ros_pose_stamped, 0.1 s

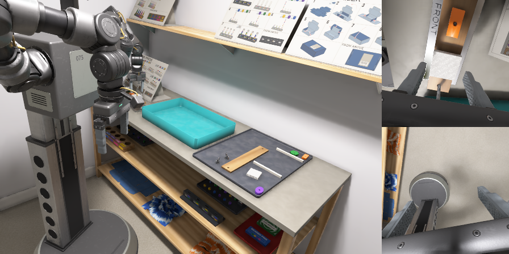R 421 -259 349, 0 0 -100, 13 -99 0, 110. L -113 679 117, 0 0 -100, 54 84 0, 66. Base. Camera 847 -801 733, -31 84 -44, 92 39 9
right_pose: {position: {x: 0.4207, y: -0.2590, z: 0.3486}, orientation: {x: 0.998, y: 0.066, z: 0.002, w: 0.000}}
right_gripper: {position: 0.1100}
left_pose: {position: {x: -0.1129, y: 0.6788, z: 0.1174}, orientation: {x: -0.281, y: -0.960, z: 0.000, w: 0.000}}
left_gripper: {position: 0.0659}
base: {forward: 0.0000, left: 0.0000, turn_left: 0.000}

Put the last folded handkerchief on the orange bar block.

right_pose: {position: {x: 0.4210, y: -0.2594, z: 0.3484}, orientation: {x: 0.998, y: 0.066, z: 0.002, w: 0.000}}
left_pose: {position: {x: -0.1083, y: 0.6765, z: 0.1436}, orientation: {x: -0.281, y: -0.960, z: 0.000, w: 0.000}}
base: {forward: -0.0002, left: 0.0000, turn_left: 0.000}
